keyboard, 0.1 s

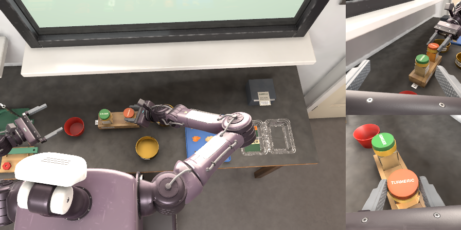R -191 1208 469, -77 58 24, 30 0 95, 53. L -487 1087 401, 74 25 62, 60 15 -78, 110. Base. Camera 1309, 0 93 36, 100 0 0

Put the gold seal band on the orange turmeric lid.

R> z27
